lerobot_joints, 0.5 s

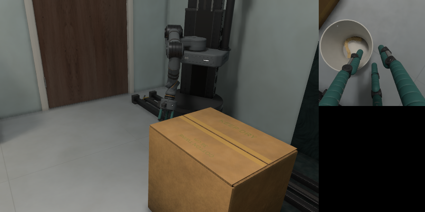R joints 52 -76 94 116 29 -64 167, 467 -35 182, 44 2 -90, 65 -69 30, 48. Torso joints 345. Base. Camera 1703 496 933, -84 -38 -40, -43 90 3
{"j1.pos": 51.7, "j2.pos": -76.0, "j3.pos": 94.0, "j4.pos": 116.1, "j5.pos": 28.8, "j6.pos": -64.3, "j7.pos": 166.8, "grip.pos": 38, "t1.pos": 344.8, "forward.pos": 0.0, "left.pos": 0.0, "turn_left.pos": 0.0}

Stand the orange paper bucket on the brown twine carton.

{"j1.pos": 50.1, "j2.pos": -73.0, "j3.pos": 99.8, "j4.pos": 107.9, "j5.pos": 27.5, "j6.pos": -61.6, "j7.pos": 164.6, "grip.pos": 38, "t1.pos": 344.8, "forward.pos": 0.0, "left.pos": 0.0, "turn_left.pos": 0.0}
